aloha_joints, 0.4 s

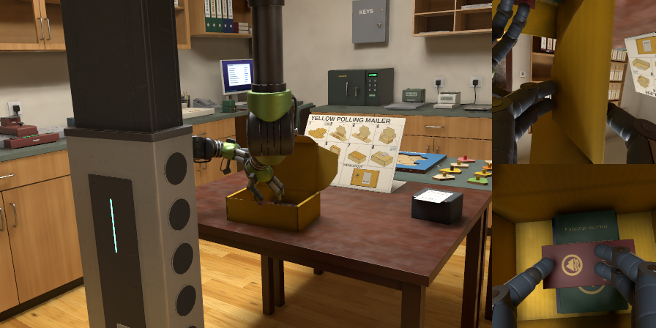R joints -30 -5 88 33 -44 93, 476 17 68, 47 0 -88, 1 -100 1, 45, tips 0 -32 145, 12 31 147, -12 30 147. L joints 8 -3 78 94 -39 160, 549 79 181, 29 -93 -21, 95 30 0, 37, tips 0 25 146, 12 -28 147, -12 -31 147. Torso joints 764. Base. Camera -783 -707 501, 82 53 -21, 53 -85 -4
[0.132, -0.053, 1.369, 1.632, -0.681, 2.796, 0.29, 0.000, 0.025, 0.146, 0.012, -0.028, 0.147, -0.012, -0.031, 0.147, -0.523, -0.096, 1.528, 0.570, -0.774, 1.617, 0.36, 0.000, -0.032, 0.145, 0.012, 0.031, 0.147, -0.012, 0.030, 0.147, 0.764, 0.000, 0.000, 0.000]

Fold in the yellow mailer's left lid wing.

[0.103, -0.054, 1.367, 1.652, -0.645, 2.784, 0.23, 0.000, 0.016, 0.146, 0.012, -0.029, 0.147, -0.012, -0.030, 0.147, -0.547, -0.221, 1.714, 0.540, -0.724, 1.670, 0.40, 0.000, -0.032, 0.145, 0.012, 0.031, 0.146, -0.012, 0.040, 0.149, 0.764, 0.000, 0.000, 0.000]
